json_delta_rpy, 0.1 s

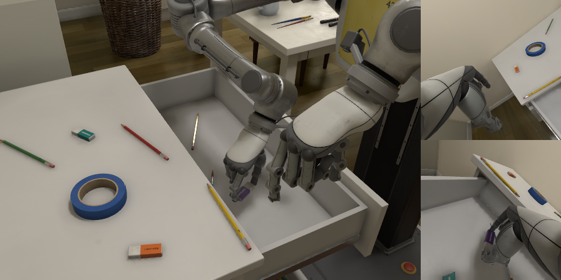R 498 69 74, 0 0 -100, 94 33 0, 35, tips 13 17 134, 17 86 136, 7 48 68, -11 47 60. L 578 346 363, 0 0 -100, -100 0 0, 55, tips 11 -2 134, 16 -100 135, 6 -47 81, -11 -44 71. Camera 888 682 777, -35 -71 -61, -90 44 0

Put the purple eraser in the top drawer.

{"right": {"position": {"x": 0.8, "y": 0.1, "z": -13.1}, "grip": 0.19, "thumb": {"thumb_x": -1.0, "thumb_y": 0.0, "thumb_z": 0.0}}}
